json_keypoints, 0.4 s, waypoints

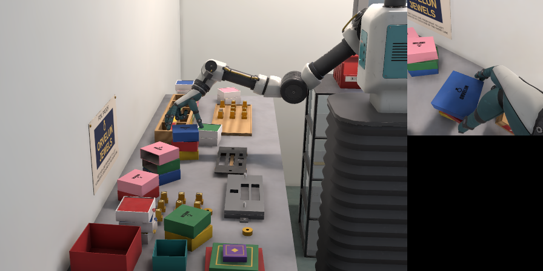R 640 -211 106, -7 42 -91, 99 17 0, 96, tips 15 -12 123, 23 106 124, 6 106 125, -10 40 66, -21 39 59. Base. Camera 430 1644 738, 7 -94 -34, -100 -8 0
{"arm": {"points": [648.5, -261.1, 214.3, 582.3, -220.8, 105.8, 696.7, -201.3, 105.3], "thumb": [15.1, -12.3, 123.0], "index": [23.2, 105.5, 124.3], "middle": [6.1, 106.3, 125.3], "ring": [-10.1, 40.4, 66.4], "little": [-21.2, 39.0, 59.4]}, "base": [0.0, 0.0, 0.000]}

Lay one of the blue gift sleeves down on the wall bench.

{"arm": {"points": [648.3, -261.1, 214.4, 588.1, -219.9, 105.8, 690.9, -202.5, 105.5], "thumb": [15.1, -2.2, 124.2], "index": [23.7, 97.1, 125.5], "middle": [6.1, 97.8, 125.3], "ring": [-10.1, 40.6, 66.3], "little": [-21.3, 39.0, 59.6]}}
